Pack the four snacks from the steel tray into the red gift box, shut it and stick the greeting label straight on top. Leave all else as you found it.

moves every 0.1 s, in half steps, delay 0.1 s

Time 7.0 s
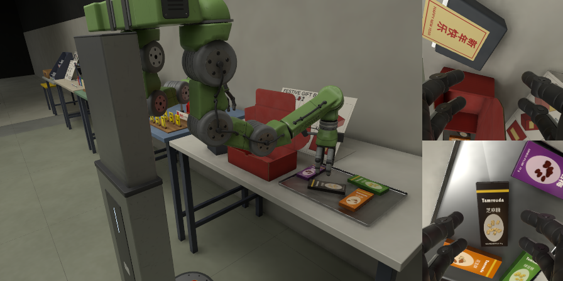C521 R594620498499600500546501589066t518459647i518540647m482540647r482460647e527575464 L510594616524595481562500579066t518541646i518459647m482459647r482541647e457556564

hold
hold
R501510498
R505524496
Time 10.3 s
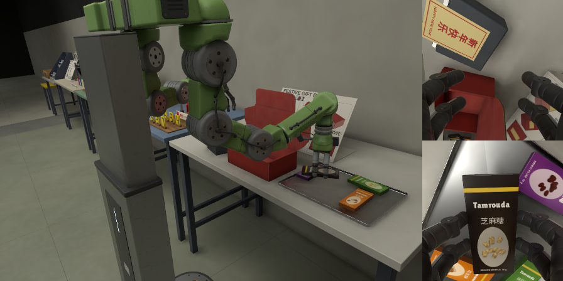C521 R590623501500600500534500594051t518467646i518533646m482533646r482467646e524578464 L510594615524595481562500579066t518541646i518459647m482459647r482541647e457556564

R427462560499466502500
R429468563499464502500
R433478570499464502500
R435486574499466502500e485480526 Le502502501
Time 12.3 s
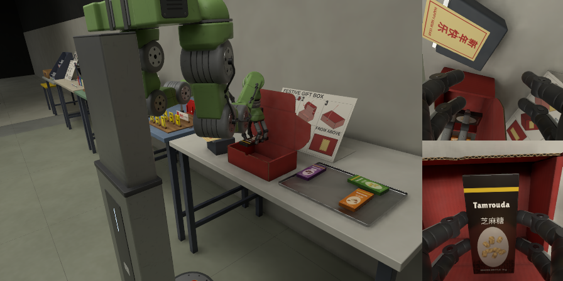C521 R538614563500600500441500581051t518467646i518533646m482533646r482467646e511567493 L510594616524595481562500579066t518541646i518459647m482459647r482541647e457556564

R499522497
R499544497
R500562496
R500572496
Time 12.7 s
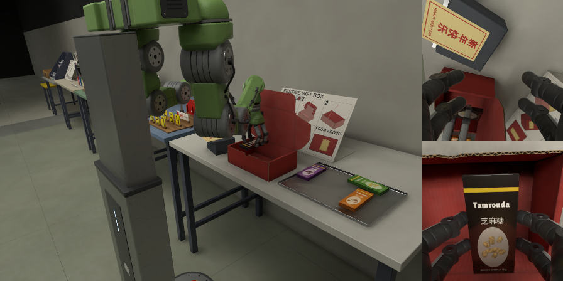C521 R538620564500600499441500581051t518467646i518533646m482533646r482467646e511570492 L510594616525595481562500579066t518541646i518459647m482459647r482541647e457556564

R502572497
R499558497
R499542497t500511498i500484497m500485497r500515497
R499524497t500504499i500495499m500495499r500505499
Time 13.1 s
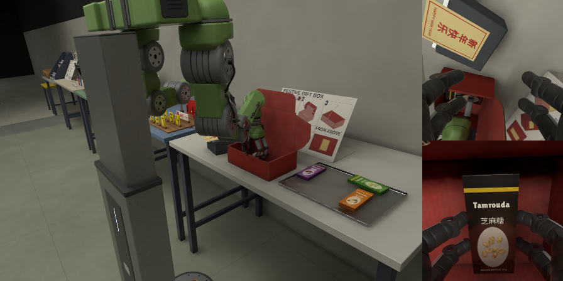C521 R538635563500600499441501581051t518467646i518533646m482533646r482467646e511576491 L510594616524595481562500579066t518541646i518459647m482459647r482541647e457556564

R500514496t500499500i500501500m500501500r500499500
Rt500499500i500501500m500501500r500499500
Rt500498500i500502500m500502500r500498500
Rt500498500i500502500m500502500r500498500
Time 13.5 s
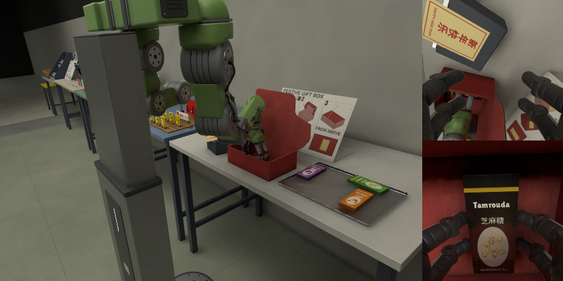C521 R539639563500600500441500581054t518465647i518535647m482535647r482465646e511577491 L510594616525595481562500579066t518541646i518459647m482459647r482541647e457556564

Rt500494500i500506500m500505500r500494500
Rt500495500m500505500r500495500
hold
hold
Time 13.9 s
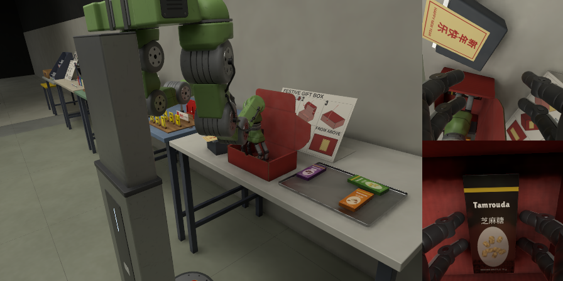C521 R539639563500600500441500581063t518460647i518539647m482539647r482461646e511577491 L510594616525595481562500579066t518541646i518459647m482459647r482541647e457556564

R500498496
hold
hold
hold
R499484497
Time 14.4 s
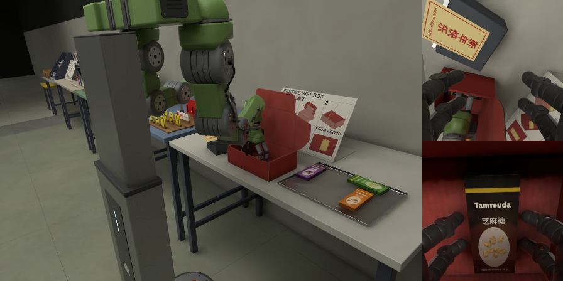C521 R539639563500600500441500581066t518459647i518541647m482541646r482460646e511577491 L510594616525595481562500579066t518541646i518459647m482459647r482541647e457556564

R499466497
R499438497
R500416496
R506410490
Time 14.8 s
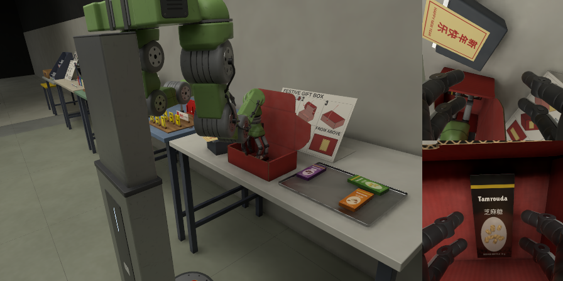C521 R539629563500600500441500581066t518459647i518541647m482541646r482459646e511575491 L510594616525595481562500579066t518541646i518459647m482459647r482541647e457556564

R515420478
R525440459
R537460443
R549480427498498499500
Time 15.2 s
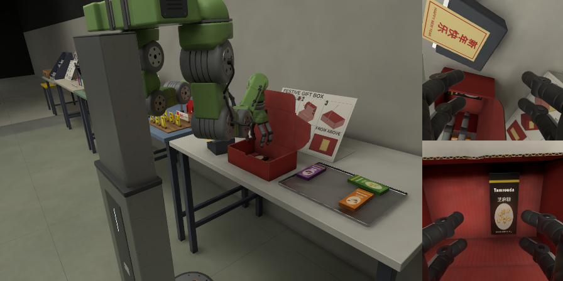C521 R543614557500600501441500581066t518459647i518541647m482541646r482459646e512570489 L510594616525595480562500579066t518541646i518459647m482459647r482541647e457556564

R557494415
R559500409
R561500408
R561500408
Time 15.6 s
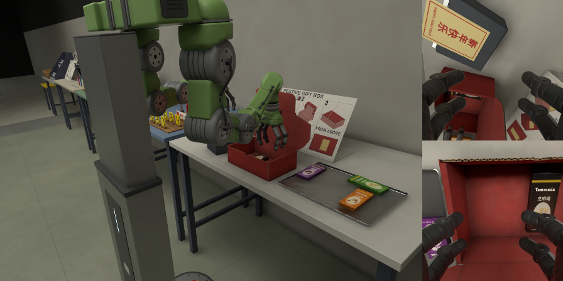C521 R555612539501600501440500580066t518459647i518541647m482541646r482459646e513571478 L510594616525595480562500579066t518541646i518459647m482459647r482541647e457556564

R560502410497498501500
R560504410
R562504411
R564504412
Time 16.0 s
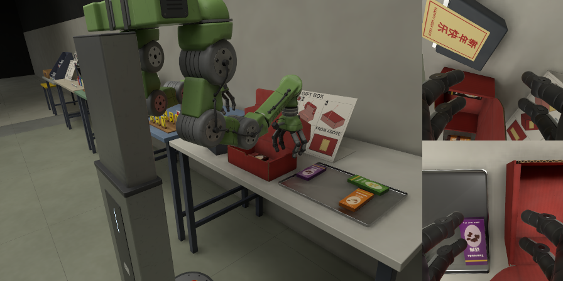C521 R569613520500600500439500580066t518459647i518541647m482541646r482459646e515571469 L510594616525595481562500579066t518541646i518459647m482459647r482541647e457556564

R565508415
R565510418
R567510419
R569512420
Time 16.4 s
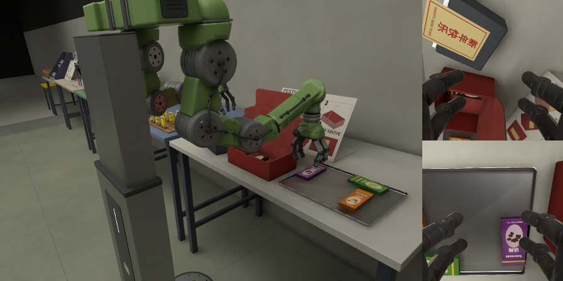C521 R581614504500600500439500580066t518459647i518541647m482541646r482459646e519571463 L510594616525595481562500579066t518541646i518459647m482459647r482541647e457556564

R568514421
R569512420500498500500
R569512420
R566512425499500497500
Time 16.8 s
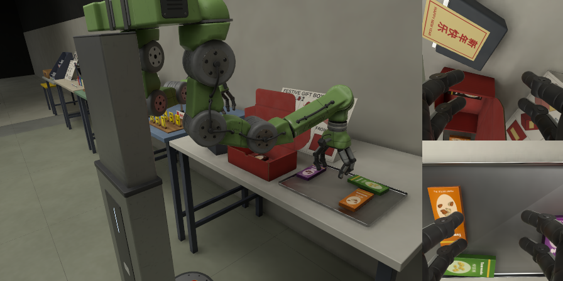C521 R599618484499600500439499579066t518459647i518541647m482541646r482459646e527570460 L510594616525595481562500579066t518541646i518459647m482459647r482541647e457556564

R560510431
R545506450
R528504467
R512500484
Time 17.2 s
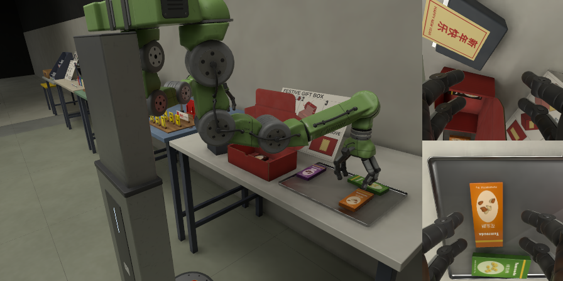C521 R611620471499600500439499579066t518459647i518541647m482541646r482459646e536569456 L510594615524595481562500579066t518541646i518459647m482459647r482541647e457556564

hold
hold
hold
hold
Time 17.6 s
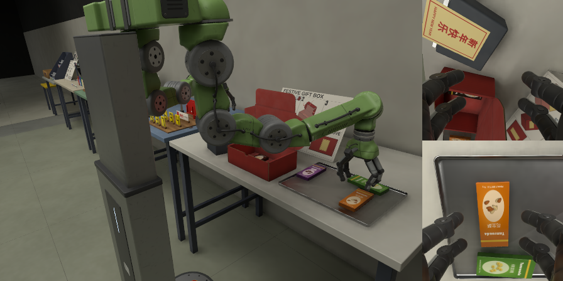C521 R612620470500600500439500579066t518459647i518541647m482541646r482459646e537569456 L510594615524595481562500579066t518541646i518459647m482459647r482541647e457556564

hold
hold
R497498501
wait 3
R502510501
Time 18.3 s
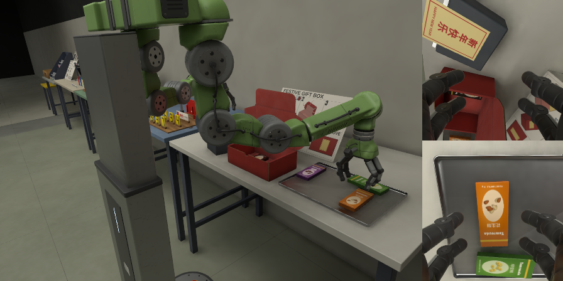C521 R612620471500600500439500579066t518459647i518541647m482541646r482459646e536569456 L510594616524595481562500579066t518541646i518459647m482459647r482541647e457556564

R504524505
R506544506
R508556507
R506552506
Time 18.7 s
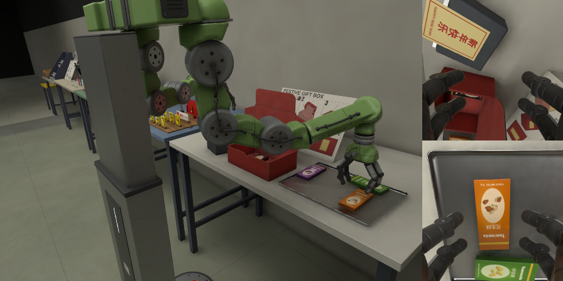C521 R613624471500600500439500579066t518459647i518541647m482541646r482459646e537571456 L510594615524595481562500579066t518541646i518459647m482459647r482541647e457556564

R502544504
R499534502
R498524499t500503500i500497500m500497500r500503500
R498514499t500505500i500495500m500495500r500505500
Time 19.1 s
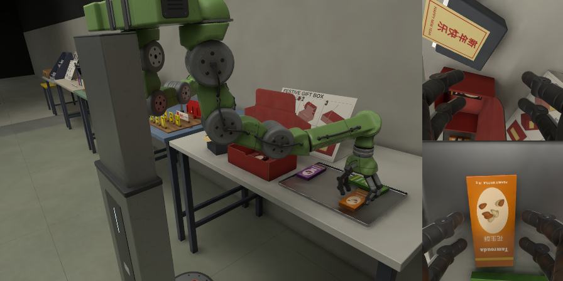C521 R614636472499600500439500579066t518459647i518541647m482541646r482459646e538574457 L510594616524595481562500579066t518541646i518459647m482459647r482541647e457556564

R498508499t500505500
Rt500505500i500495500m500495500r500505500
Rt500505500i500495500m500495500r500505500
Rt500505500i500495500m500495500r500505500
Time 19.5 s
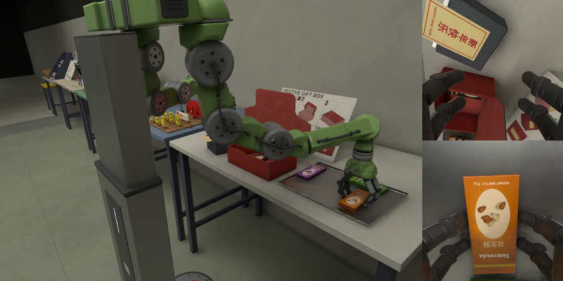C521 R614638472500600500439500579056t518464647i518537647m482536647r482464646e538575457 L510594615524595481562500579066t518541646i518459647m482459647r482541647e457556564

Rt500499500i500499500m500501500r500501500
Rt500505499i500492499m500492499r500507499
Rt500511498i500484497m500484497r500515497
R498498499t500516497i500478495m500478495r500521495
R498486499
R497470501t500514496
R492452507
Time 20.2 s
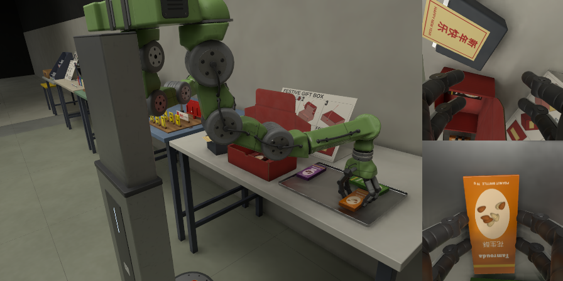C521 R614638472500600500439500579051t518467647i518534647m482534647r482467646e538575457 L510594616524595481562500579066t518541646i518459647m482459647r482541647e457556564

R481442517
R460448537
R440460558
R428468570
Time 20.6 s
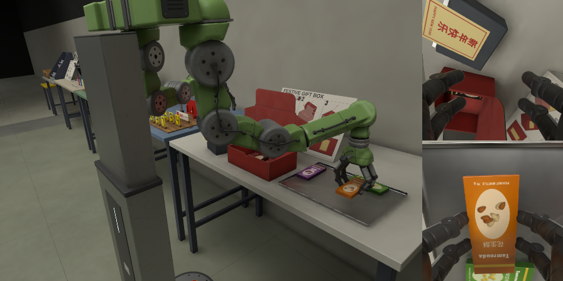C521 R611628475501600500439500579051t518467646i518534647m482534647r482467646e535573458 L510594615524595481562500579066t518541646i518459647m482459647r482541647e457556564

R426470573
R425472575
R425472575
R426474573501502503500
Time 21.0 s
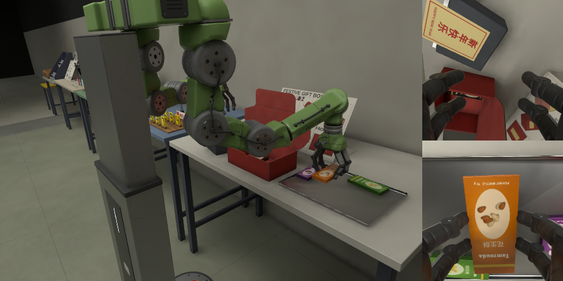C521 R594620493501600500439501579051t518467646i518534647m482534647r482467646e525574461 L510594616524595481562500579066t518541646i518459647m482459647r482541647e457556564

R425474575
R426478578
R429484579
R433488581
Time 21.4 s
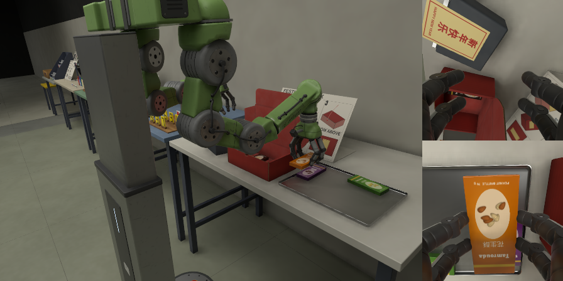C521 R578615509501600500440501580051t518467646i518534647m482534647r482467646e518573465 L510594616524595481562500579066t518541646i518459647m482459647r482541647e457556564

R434492584502502501500
R435496585
R437498586
R441500584
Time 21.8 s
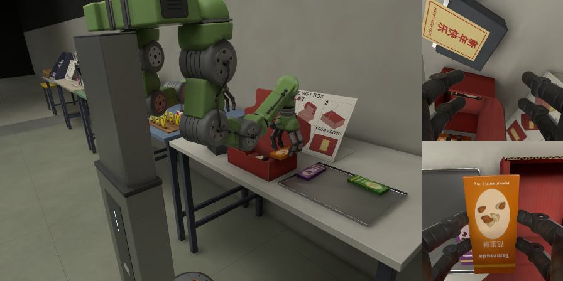C521 R565613525501600500440501580051t518467646i518534647m482534647r482467646e515573472 L510594616524595481562500579066t518541646i518459647m482459647r482541647e457556564

R445500577
R458500557
R473500535
R488500514
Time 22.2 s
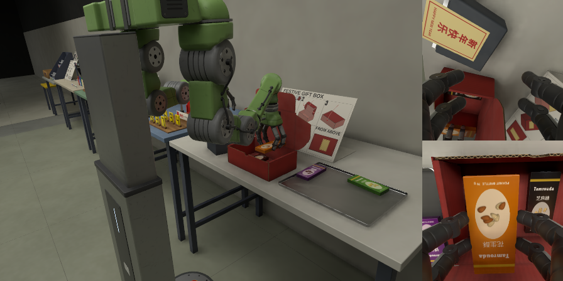C521 R552614544501600499440501580051t518467646i518534647m482534647r482467646e514573481 L510594616524595481562500579066t518541646i518459647m482459647r482541647e457556564

hold
Re498468496
Re498466496
hold
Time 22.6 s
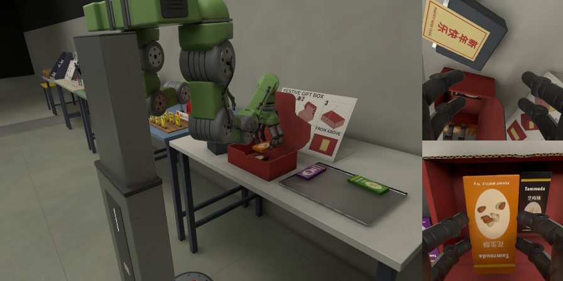C521 R551614547500600500440500580051t518467646i518534647m482534647r482467646e514573482 L510594616525595481562500579066t518541646i518459647m482459647r482541647e457556564

hold
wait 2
R500498496
hold
hold
